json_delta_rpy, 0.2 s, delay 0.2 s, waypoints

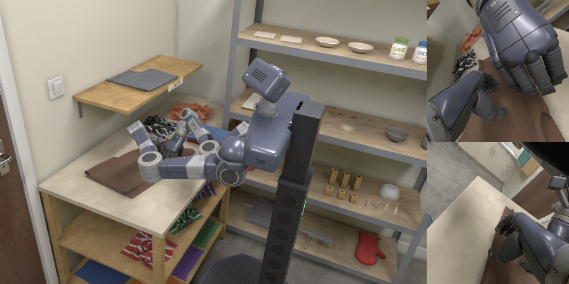R 455 -46 867, 1 10 -99, 15 98 10, 45, tips 15 17 125, 21 76 125, 4 77 125, -13 78 122, -27 79 109. L 568 -44 856, 0 2 -100, -2 100 2, 45, tips 15 -17 124, 21 -77 125, 4 -77 126, -13 -77 121, -28 -80 110. Base. Camera -224 1221 1837, 31 -81 -50, -91 -40 7

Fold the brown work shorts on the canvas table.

{"right": {"position": {"x": -1.0, "y": -2.6, "z": 0.0}, "rotation": {"roll": 0.3, "pitch": 0.0, "yaw": 0.0}, "thumb": {"thumb_x": 0.1, "thumb_y": -0.6, "thumb_z": 0.1}, "index": {"index_x": 0.0, "index_y": 0.6, "index_z": 0.3}, "middle": {"middle_x": 0.0, "middle_y": 0.3, "middle_z": -0.2}, "ring": {"ring_x": 0.0, "ring_y": 0.4, "ring_z": 0.0}, "little": {"little_x": 0.1, "little_y": 0.7, "little_z": 0.1}}, "left": {"position": {"x": 0.8, "y": -1.8, "z": 0.0}, "rotation": {"roll": 0.3, "pitch": 0.0, "yaw": 0.0}, "thumb": {"thumb_x": 0.1, "thumb_y": 0.3, "thumb_z": 0.0}, "index": {"index_x": 0.0, "index_y": -0.1, "index_z": 0.0}, "middle": {"middle_x": 0.0, "middle_y": 0.1, "middle_z": 0.2}, "ring": {"ring_x": 0.0, "ring_y": 0.2, "ring_z": 0.0}, "little": {"little_x": 0.1, "little_y": 0.1, "little_z": 0.0}}, "base": {"forward": 1.3, "left": -104.3, "turn_left": -0.1}}
